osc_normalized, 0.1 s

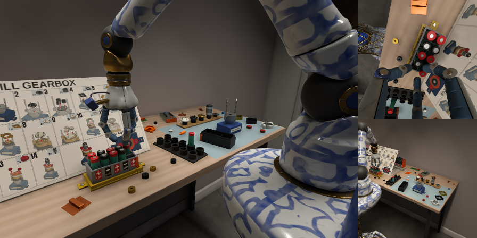R 416 311 116, 2 1 -100, 100 2 2, 27, tips 0 -22 146, 19 11 146, -19 11 146. Base. Camera -84 436 332, 81 -50 -30, -52 -85 2

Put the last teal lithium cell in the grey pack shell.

[0.012, -0.110, 0.068, 0.000, 0.000, 0.000, 0.57, 0.000, 0.000, 0.000, 0.000, 0.000, 0.000, 0.000, 0.000, 0.000, 0.000, 0.000, 0.000]
